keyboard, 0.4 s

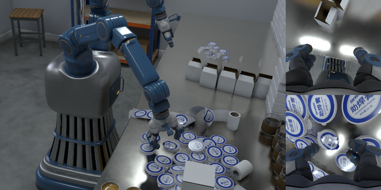R 138 760 1018, 25 97 7, -94 26 -24, 61, tips 0 -43 113, 15 41 114, -15 42 114. L 173 574 1613, 42 91 1, 3 0 -100, 90, tips 0 57 116, 15 -55 117, -15 -56 118. Camera 803, 3 49 87, 100 -6 0

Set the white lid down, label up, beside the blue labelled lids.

R> d6 r22 s4 k3 q4 j1 x9 thumb 0 4 -3 index 0 -4 -3 middle 0 -5 -3
